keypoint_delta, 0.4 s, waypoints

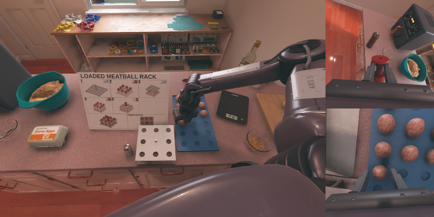R 104 651 409, -3 99 15, 97 0 24, 54. L -632 346 115, -63 67 39, 16 -38 91, 21. Base. Head -23 53. Camera 692, 0 80 60, 100 0 0

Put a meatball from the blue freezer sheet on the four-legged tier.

R501516499499501500499501500 L500500500499504489502495510
